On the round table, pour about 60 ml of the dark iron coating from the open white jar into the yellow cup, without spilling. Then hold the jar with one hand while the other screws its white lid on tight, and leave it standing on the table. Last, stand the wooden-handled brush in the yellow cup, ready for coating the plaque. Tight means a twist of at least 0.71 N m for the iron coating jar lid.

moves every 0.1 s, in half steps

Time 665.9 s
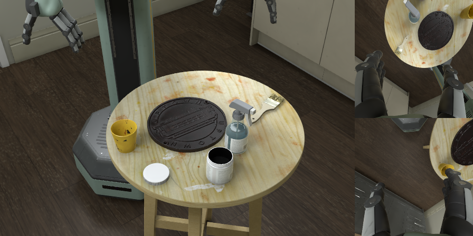C540 R412647506500600499598500483126t500425645i523574647m500574647r477574647e368567570 L541633513500600500402500519126t500576645i523426647m500426647r477426647e536554591

R497498503 L497498503
hold
Le513514489
Le522522487
L494506501495500503500t500496500i500504500m500504500r500504500
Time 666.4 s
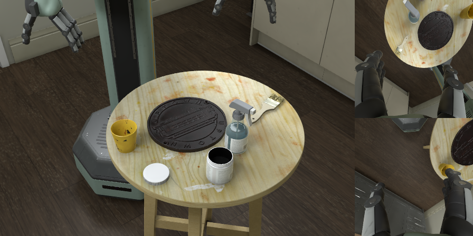C540 R412647506500600499598500482126t500425645i523574647m500574647r477574647e368567570 L540633513500600500402500519126t500576645i523426647m500426647r477426647e539557590

L480520497488498509500t500493500i500507500m500507500r500507500
L461536493475498519500t500490500i500510500m500510500r500510500e570550541
L445554491465496529500t500490500i500510500m500510500r500510500e600588556
L437560489462496530500t500491500i500510500m500510500r500510500e605616551
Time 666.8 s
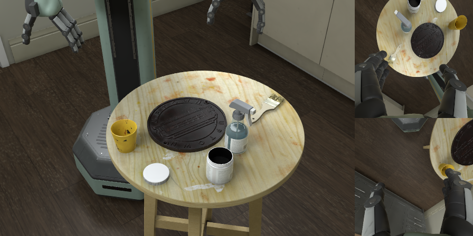C540 R412647506500600500598500483126t500425645i523574647m500574647r477574647e369567570 L533641511487598483402490517111t500566645i523437647m500437647r477437647e554569599

L444554487465496527500t500492500i500504500m500504500r500504500
L449546488470496524500t500494500i500504500m500504500r500504500
L444552483470494524500t500499500i500500499m500500499r500500499
L438564475470488522500t500498501i500505500m500505500r500505500
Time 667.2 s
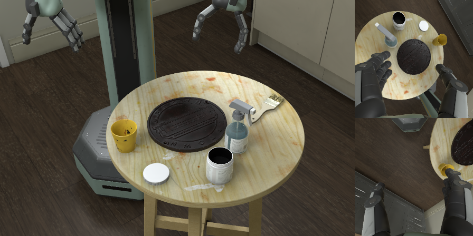C540 R412647506500600500598500482126t500425645i523574647m500574647r477574647e368567570 L521652507471587459405476518098t500559646i523443647m500443647r477443647e570595606

L441568470476480517500t500503499i500501500m500501500r500501500
L456558467488474506500t500499499i500502500m500502500r500502500
L467552466496470499500t500498499i500502500m500502500r500502500
L476552463501468496500t500486501i500508501m500508501r500508501e491640406
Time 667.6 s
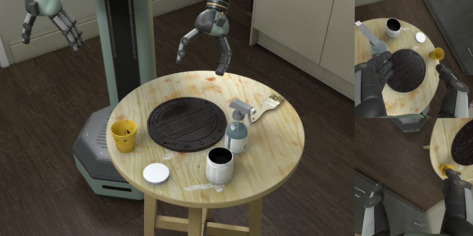C540 R412647506500600499598500482126t500425645i523574647m500574647r477574647e368567570 L512664500472579446405471507097t500559645i523445647m500445647r477445647e572611599

L480550462503466495500t500498500i500501500m500501500r500501500e473654397
L478546462504466493500i500499500m500499500r500499500e456624397
L476544463504468491500e452574407
L477540468504470491500e457518420
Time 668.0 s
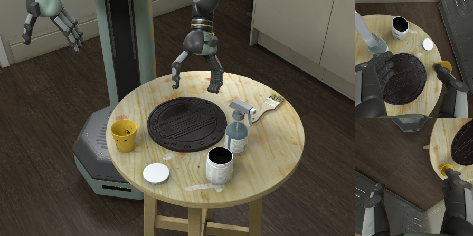C540 R412647506500600499598500483126t500425645i523574647m500574647r477574647e369567570 L507677490490582443405474480092t500556645i523446647m500446647r477446647e565636578

L480534471504470493500e465482432
R499498504 L486532472502470492500e465472438
L486534472502472492500e457464437
R500500502 L486534472504472491500e450454431
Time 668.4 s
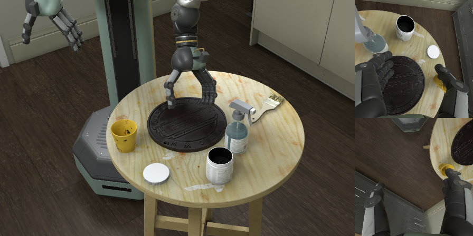C540 R412647506500600499598500482126t500425645i523574647m500574647r477574647e368567570 L504684484504583444410479462093t500557645i523446647m500446647r477446647e557631564

L488532473504470491500e440446431
Re505500497 L488530473503468488500e434448431
L485538466503462486500e406444418
L485550458502454482500e370448406
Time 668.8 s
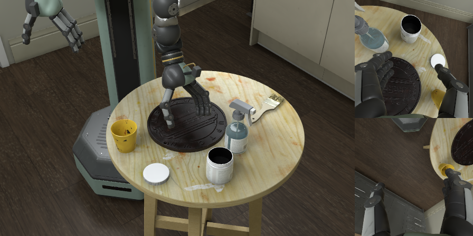C540 R412647506500600499598500483126t500425645i523574647m500574647r477574647e368567570 L501693476526583451422488438093t500557645i523446647m500446647r477446647e542619548

L494552447498452475500e346462411
L507550444493456468500e335490424
L511540453492466471500e358510448
L510530467493476478500e388528468
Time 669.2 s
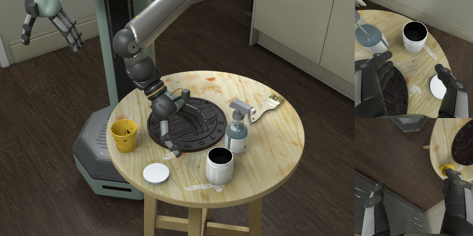C540 R411647506500600500598500483126t500425645i523574647m500574647r477574647e369567570 L502702465553575461442498418093t500557645i523446647m500446647r477446647e510615533

L506516485495488486500
hold
hold
R499498504 L499500504500500500500
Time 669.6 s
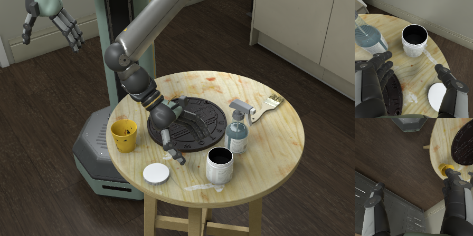C540 R412647506500600499598500483126t500425645i523574647m500574647r477574647e369567571 L503705462562569463449500414093t500557645i523446647m500446647r477446647e503617531

L497500503
hold
L507502497
L518508492
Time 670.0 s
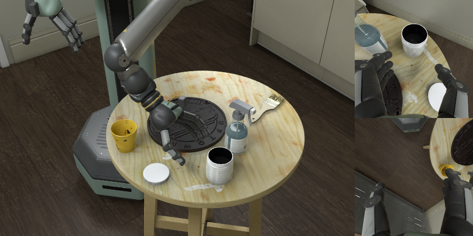C540 R412647506500600499598500482126t500425645i523574647m500574647r477574647e369567571 L503706461562569463449500414093t500557645i523446647m500446647r477446647e503618531

L533516483
L542522477
L547524476
L543520475
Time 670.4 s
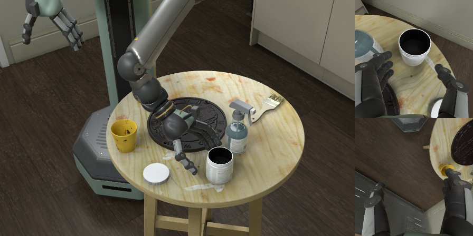C540 R412647506500600499598500483126t500425645i523574647m500574647r477574647e369567571 L512711456562570464449500414093t500557645i523446647m500446647r477446647e505621531

L540514477
L535510482
L530506486
L521502490
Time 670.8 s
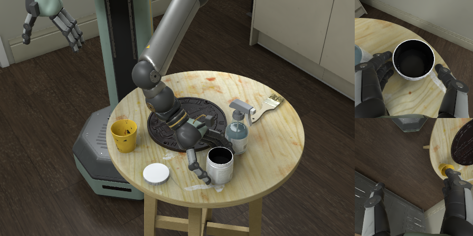C540 R412647506500600499598500483126t500425645i523574647m500574647r477574647e369567571 L521714451562569464449500414093t500557645i523446647m500446647r477446647e506624531

L509500496
L502498500
hold
hold
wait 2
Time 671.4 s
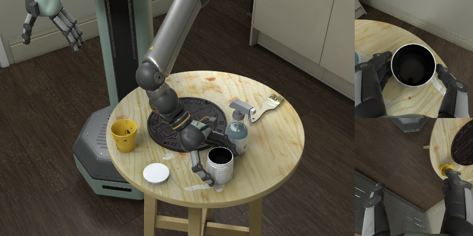C540 R412647506500600499598500482126t500425645i523574647m500574647r477574647e369567571 L522714450562569463449500414093t500557645i523446647m500446647r477446647e507624532

L497494505
hold
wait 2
Lt500497500i500502500m500502500r500502500
Lt500493500i500505500m500505500r500505500
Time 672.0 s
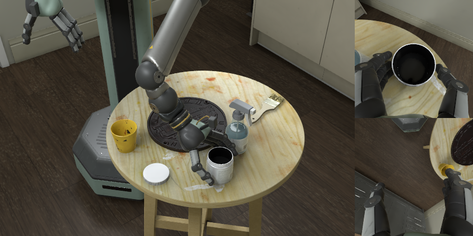C540 R412647506500600499598500482126t500425645i523574647m500574647r477574647e369567571 L522714451562569463449500414091t500556645i523447647m500447647r477447647e507624532

Lt500490500i500509500m500509500r500509500
Lt500489500i500511500m500511500r500511500
Li500511500m500511500r500511500
Lt500494500i500511500m500511500r500511500
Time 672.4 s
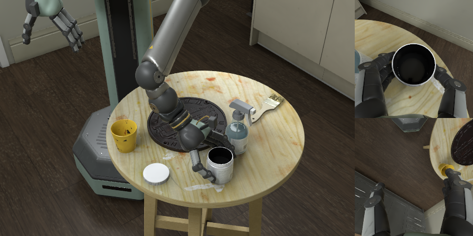C540 R412647506500600499598500483126t500425645i523574647m500574647r477574647e369567571 L522714451562569463449500414069t500545645i523459647m500458647r477459647e507624532

Lt500495500i500512500m500507500r500512500
Lt500494500i500505500m500498500r500505500
Lt500505500i500505500r500499500
Lt500493499m500505499r500504499
Lt500481497i500508498m500512498r500511498
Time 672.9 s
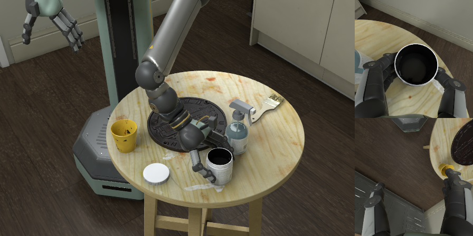C540 R412647506500600499598500483126t500425645i523574647m500574647r477574647e369567571 L522714451562569463449500414068t500545645i523467647m500460647r477462647e507624532

Lt500469493i500513497m500518497r500517497
Li500514497r500517497
Lt500469493i500516497m500518498r500519497
Lt500470493m500518497
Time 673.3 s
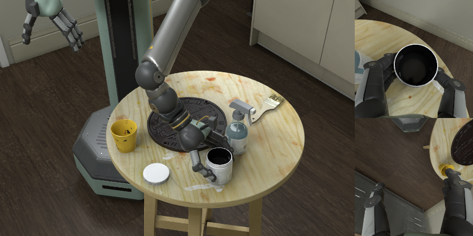C540 R412647506500600499598500483126t500425645i523574647m500574647r477574647e369567571 L522714451562570463449500414062t500542645i523469646m500463646r477464646e507624532

hold
Lm500518497
L497492503
L492476506
L481458510
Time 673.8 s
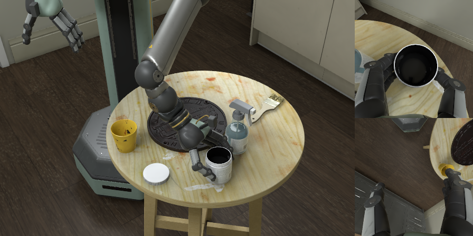C540 R412647506500600500598500483126t500425645i523574647m500574647r477574647e369567571 L521712451562570464449500414062t500542645i523469647m500463646r477464647e507623532

L465438518500506500500
L451434532500514500500
L438444545500522500500
L426458554500528500500e522458511
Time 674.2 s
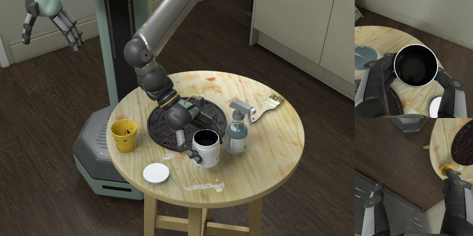C540 R412647506500600500598500482126t500425645i523574647m500574647r477574647e369567571 L511700457558570457441500420062t500542645i523469647m500463646r477464647e512613534

L423466558500532498500e514462509
L423466558500534498500e502452509
L421466557500532500500e498450510
L420468559500532500500e492454508
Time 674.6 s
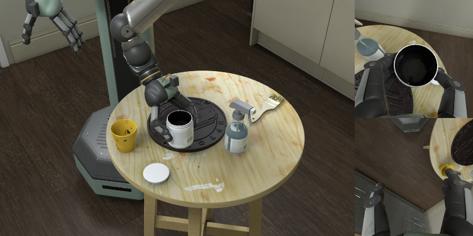C540 R412647506500600500598500482126t500425645i523574647m500574647r477574647e369567571 L494693468545569444423500437062t500542645i523469647m500463646r477464647e515603536

L422474560502534500500e484452508
L420478559502536500500e482460506
L420482561500536500500e485472505
L420486561500534500500
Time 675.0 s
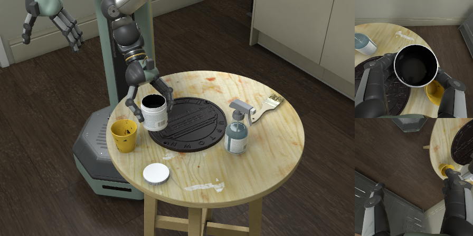C540 R412647506500600499598500482126t500425645i523574647m500574647r477574647e369567570 L477689481529569434409500459062t500542645i523469647m500463646r477464647e512594538

L418488561500530500500e457470500
L419488557500524500500e439466498
L415492558502516500500e407460501
L417496555504508501500e405468502
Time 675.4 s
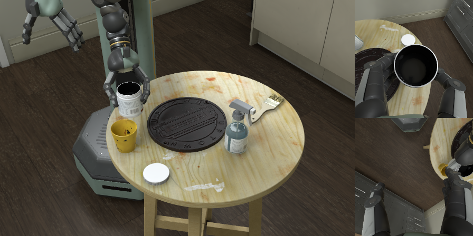C540 R412647506500600499598500482126t500425645i523574647m500574647r477574647e369567570 L459687493517569430403499477062t500542645i523469647m500463646r477464647e498587538

L430496545513504505500e450482505
L447498533524502512500e509494504
L477496511529500515500
L499496498533500518500e590520503
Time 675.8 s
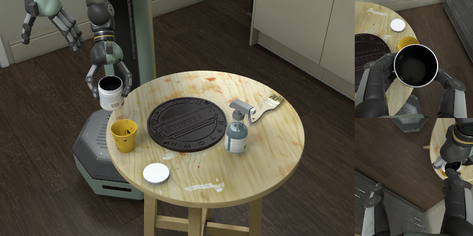C540 R411647506500600499598500483126t500425645i523574647m500574647r477574647e369567570 L447688500510580441403496478062t500542645i523469647m500463646r477464647e496584539

L504496491535500518500
L506498491535502518500
L504498491533502518500
L504498491531500517500
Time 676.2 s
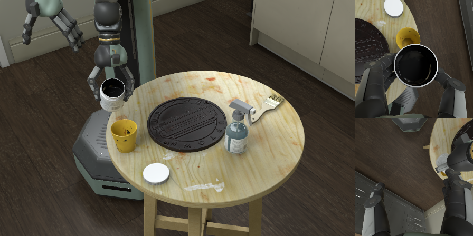C540 R412647506500600499598500482126t500425645i523574647m500574647r477574647e369567570 L448688498498593463403489477062t500542645i523469647m500463646r477464647e513589540

L504498491525500514500
L503498495519500508500
L500498498509500504500
hold
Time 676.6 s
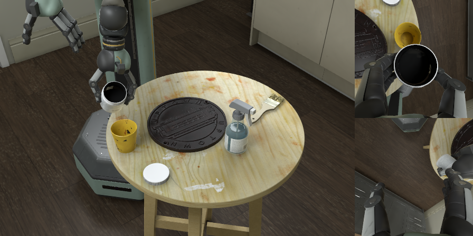C540 R412647506500600499598500483126t500425645i523574647m500574647r477574647e369567570 L449688496491597477404485475062t500542645i523469647m500463646r477464647e518591541

hold
hold
hold
hold
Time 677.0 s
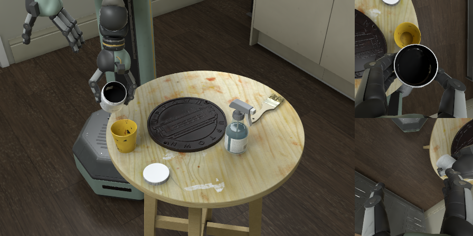C540 R412647506500600499598500483126t500425645i523574647m500574647r477574647e369567570 L449688496491597476404485475062t500542645i523469647m500463646r477464647e518591541

hold
hold
L499496504
hold
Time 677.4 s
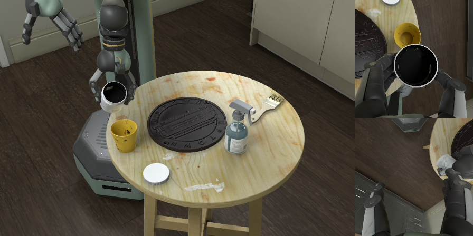C540 R412647506500600499598500483126t500425645i523574647m500574647r477574647e369567570 L449688496491597476404485475062t500542645i523469647m500463646r477464647e518591541

hold
hold
hold
hold
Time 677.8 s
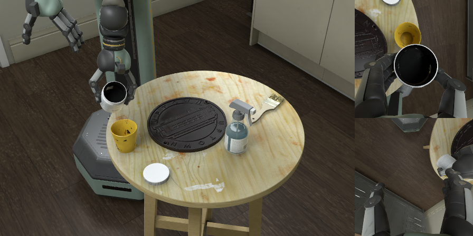C540 R412647506500600499598500482126t500425645i523574647m500574647r477574647e369567570 L449688496491597476404485475062t500542645i523469647m500463646r477464647e518591541

hold
hold
hold
hold
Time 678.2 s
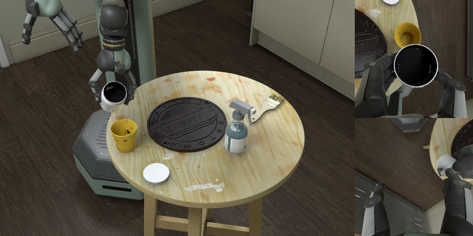C540 R412647506500600499598500482126t500425645i523574647m500574647r477574647e369567570 L449688496491597476404485475062t500542645i523469647m500463646r477464647e518591541

hold
hold
hold
hold
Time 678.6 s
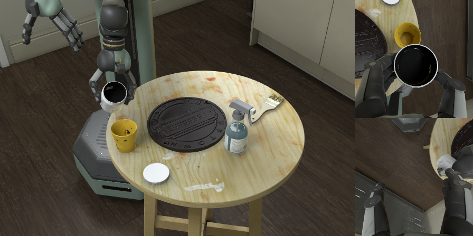C540 R412647506500600499598500482126t500425645i523574647m500574647r477574647e369567570 L449688496491597476404485475062t500542645i523469647m500463646r477464647e518591541

hold
hold
hold
hold
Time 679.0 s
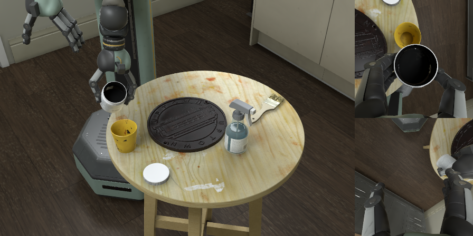C540 R412647506500600499598500482126t500425645i523574647m500574647r477574647e369567570 L449688496491597476404485475062t500542645i523469647m500463646r477464647e518591541

hold
hold
hold
hold
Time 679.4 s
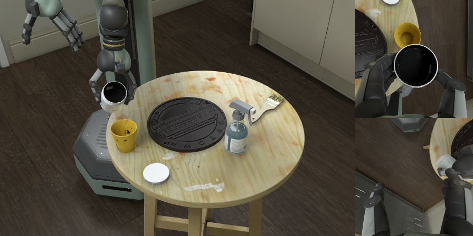C540 R412647506500600499598500482126t500425645i523574647m500574647r477574647e369567570 L449688496491597476404485475062t500542645i523469647m500463646r477464647e518591541

hold
hold
hold
hold
